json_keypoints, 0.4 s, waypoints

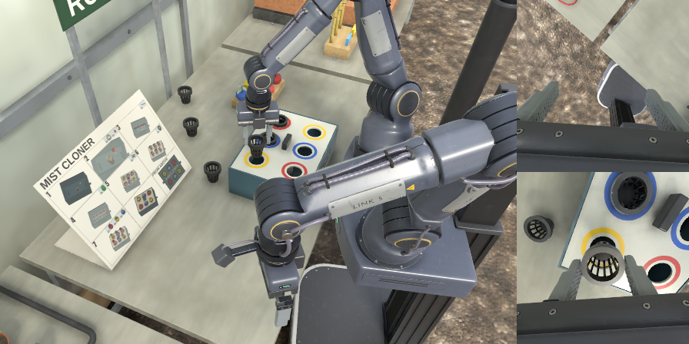R 416 -142 184, 0 -1 -100, -97 -25 0, 53. L 320 401 325, 0 0 -100, 35 -94 0, 110. Base. Camera 312 792 1025, 7 -69 -72, -99 -13 3
{"right": {"points": [416.2, -141.0, 304.4, 451.6, -132.7, 184.3, 380.5, -150.8, 184.5]}, "left": {"points": [319.8, 401.1, 444.7, 342.6, 340.1, 324.8, 297.4, 462.0, 324.6]}, "base": [0.0, 0.0, 0.000]}

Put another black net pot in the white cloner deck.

{"right": {"points": [414.4, -138.1, 298.8, 448.1, -129.6, 178.8, 380.6, -146.8, 178.8]}, "left": {"points": [319.9, 400.8, 444.8, 342.7, 339.8, 324.8, 297.5, 461.7, 324.8]}, "base": [0.1, 0.0, 0.000]}
